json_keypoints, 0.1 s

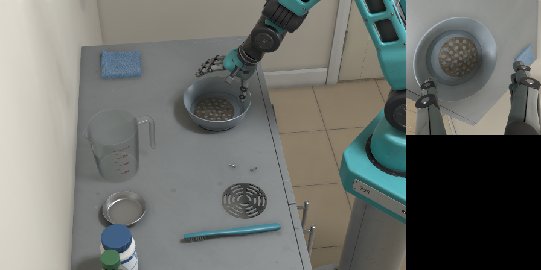R 148 -442 117, 13 -48 -87, 24 -83 50, 106, tips 0 -64 122, 19 63 123, 0 63 123, -19 63 123. Camera 1166 346 1248, -54 -45 -72, -64 77 -1
{"arm": {"points": [131.6, -383.8, 220.5, 132.3, -389.2, 85.1, 162.8, -493.9, 148.0], "thumb": [0.0, -64.2, 121.8], "index": [19.3, 62.9, 123.1], "middle": [0.0, 63.0, 123.3], "ring": [-19.3, 62.8, 123.3]}}

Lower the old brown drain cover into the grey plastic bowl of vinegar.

{"arm": {"points": [125.9, -363.8, 260.2, 128.5, -376.4, 125.3, 158.1, -477.6, 194.0], "thumb": [0.0, -63.7, 122.2], "index": [19.3, 62.6, 123.3], "middle": [0.0, 63.0, 123.5]}}
